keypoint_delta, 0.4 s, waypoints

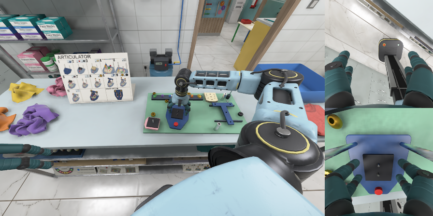R 93 520 422, 0 100 0, 98 0 -19, 75, tips 19 -46 131, 19 45 131, -19 46 131, -19 -45 131. L -344 300 52, 0 100 0, 84 0 55, 112, tips 19 66 131, 19 -66 131, -19 -66 131, -19 66 131. Base. Head -33 50. Camera 575, 0 76 65, 100 0 0

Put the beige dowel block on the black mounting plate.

R506414508492502511510500483t500494500i500506500m500506500r500494500 L500500500500500500500500500 B500500500
